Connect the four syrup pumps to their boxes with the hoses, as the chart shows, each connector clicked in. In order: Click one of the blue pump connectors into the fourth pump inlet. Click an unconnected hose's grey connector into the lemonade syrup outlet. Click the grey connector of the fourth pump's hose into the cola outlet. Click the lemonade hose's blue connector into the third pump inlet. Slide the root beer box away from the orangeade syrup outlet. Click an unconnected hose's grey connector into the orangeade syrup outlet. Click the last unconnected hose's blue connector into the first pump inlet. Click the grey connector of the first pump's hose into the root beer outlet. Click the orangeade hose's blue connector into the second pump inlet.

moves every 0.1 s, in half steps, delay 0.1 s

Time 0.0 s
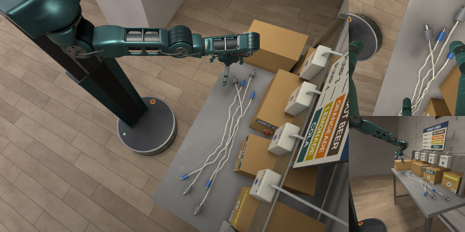C570 R530715383500600500579500438148t500416653i573542653m427542653e480644367

hold
R499504496498504502500t500506500i495497500m505497500
R496510489495508503500t500512500i490494500m510494500
R491520480491516505500i490494500m510494500e497522493
R489530470487524506500t500509500i491495500m509495500e493534491
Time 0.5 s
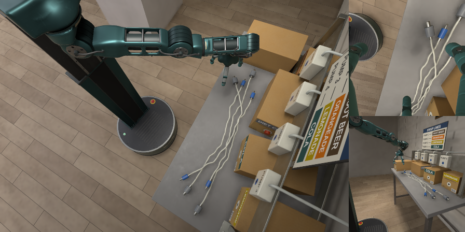C570 R530716382498600498576500435135t500424653i566538653m434538653e480644367

R484536461484528510500t500506500i491495500m509495500e490530486
R481536456482532509500t500505500i491495500m509495500e496528485
R479536454480532509500t500505500i491495500m509495500e492530485
R477534452480532509500t500507500i491495500m509495500e493530483
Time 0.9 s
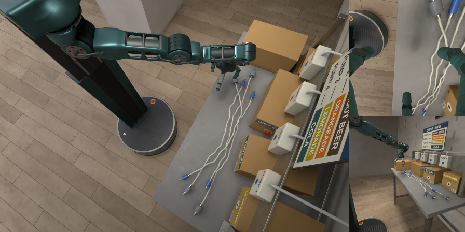C570 R526724373490599487561496421114t500432653i555532653m445532653e478650365

R476532450482532511500t500508500i490495500m510495500e489528480
R474530449482532511500t500508500i490494500m510494500e489526478
R472528447482532509500t500508500i490494500m510494500e489530478
R470526445482532509500t500508500i490494500m510494500e488530476
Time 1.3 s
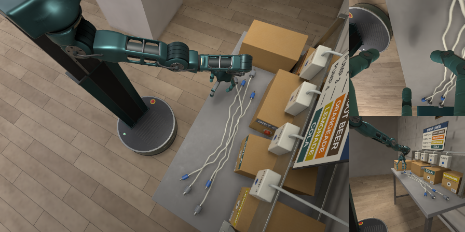C570 R520730363478595478541488410091t500441653i544526653m456526653e476656361

R468524444482532509500t500508500i490494500m510494500e490530476
R467524442480532511500t500508500i489494500m511494500e488528476
R465522442480532511500t500511500i489494500m511494500e486526475
R465520442482532509500t500512500i490494500m510494500
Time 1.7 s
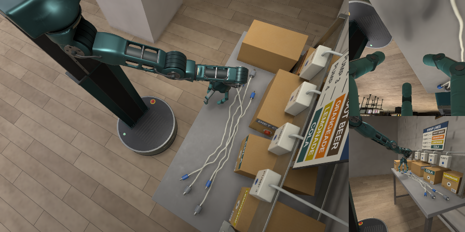C570 R512735350464589472520478405066t500451653i533519653m467519653e473662355

R463518441482532509500t500512500i495497500m505497500
R461518441482532511500t500513500i496498500m504498500
R459516439480532511500t500503499i497498499m503498499
R457514438480532511500t500510497i485492494m515492494
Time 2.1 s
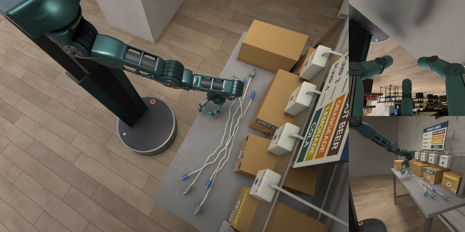C570 R504739338451582471500466406045t500466653i525515653m475515653e470667350

R455512440480532509500t500504500i499499500m501500500
R453512440482532509500t500507499i493496498m507496498
R449512439482532511500t500515495i486492493m514492493
R449508441482532511500t500501500i505503501m495503501
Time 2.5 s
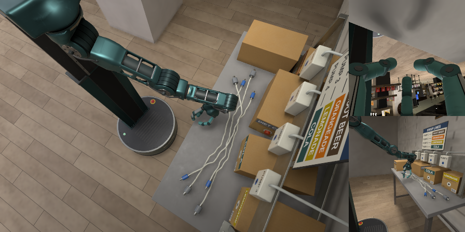C570 R493741325438574474481453414030t500473652i518511651m481511651e465673343

R448508443480530511500t500497502m492505503
R446506443480530511500
R442506444482532511500
R440504446482532511500i502501501
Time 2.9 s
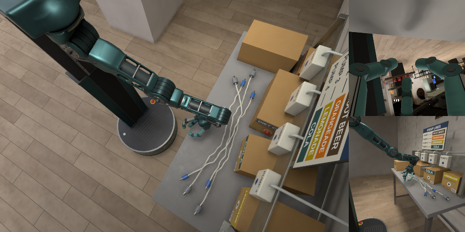C570 R482743314427565480467440427037t500473652i523513652m477513652e460677337

R437504448482532511500
R437504449480532511500
R437504451480530511500
R435502453482530511500
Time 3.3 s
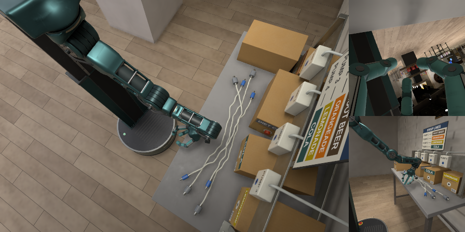C570 R468743303418557491457428445039t500472653i524514653m476514653e453682331

R432502457482532511500
R431500461482532511500
R429500464482530511500
R428500466482530511500
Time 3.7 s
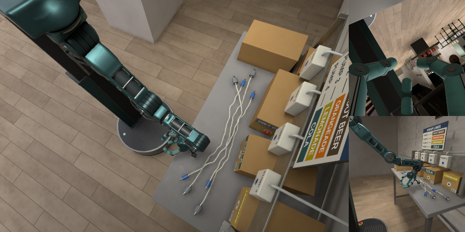C570 R453743295413549504453419466039t500472653i524514653m476514653e445686326

R428502470482532511500
R427502474480532513500
R427500478480530513500
R428500482482530511500
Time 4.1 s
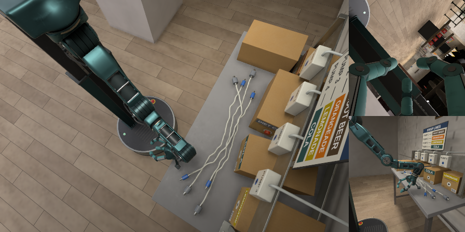C570 R438744289412543518455411489039t500472653i524514653m476514653e436690323

R428500484482532511500
R425502486480532511500
R425502490480530511500
R424500494482530511500
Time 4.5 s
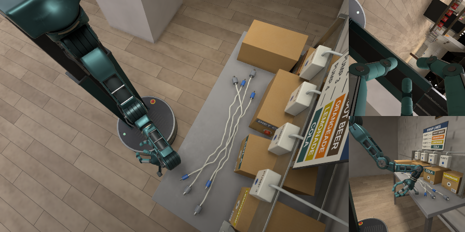C570 R422744287414540533462408511039t500472653i524514653m476514653e427694322

R423500498482532511500
R425500500480532511500
R425500502480530511500
R424500506480530511500
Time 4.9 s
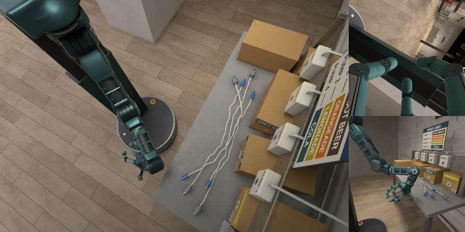C570 R406744287421539548475409532039t500472653i524514653m476514653e418698323

R424498508480530509500
R423498512480530509500
R424496516480530511500
R424496518480530511500
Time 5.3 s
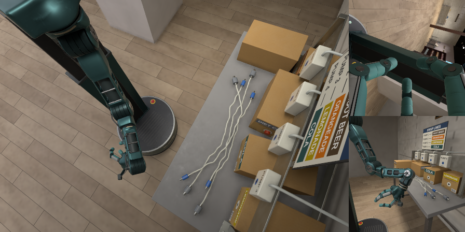C570 R390743290430541559490413549039t500472653i524514653m476514653e409702326

R424494520480530511500
R421492524482530511500
R423492528480530511500
R422490530480530511500
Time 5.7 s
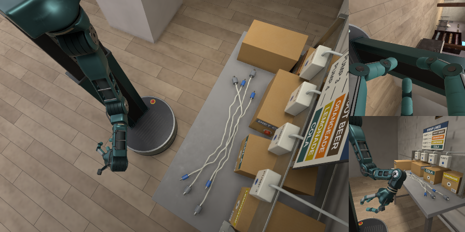C570 R374742295442545567509421561039t500472653i524514653m476514653e401704331

R423488536480530511500
R425486541480530511500
R424482543480530513500
R426480547482530513500
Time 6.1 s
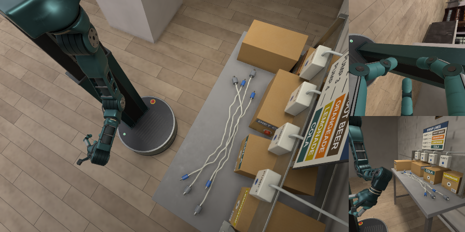C570 R358740303454552572530433568039t500472653i524514653m476514653e396707338

R445486538486522510500
R475494518
hold
R502500498502498502500
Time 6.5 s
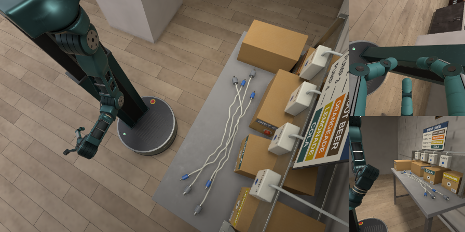C570 R349737310461556573542440568039t500472653i524514653m476514653e393708342

hold
hold
R486496510498506502500
R468488525491514507500
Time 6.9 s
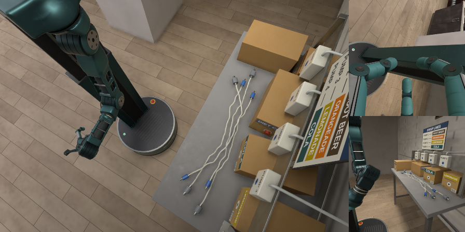C570 R349737309460555573543440568039t500472653i524514653m476514653e393708343

R463486531491516507500
R474490524493510505500
R486494514495506503500
hold
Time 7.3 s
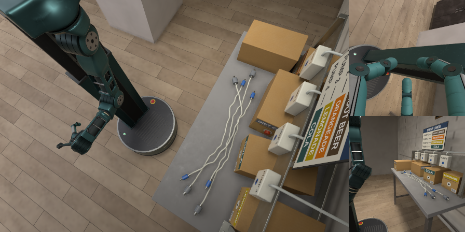C570 R343735315465558573551446567039t500472653i524514653m476514653e392708345

R500500500
hold
hold
B503500503
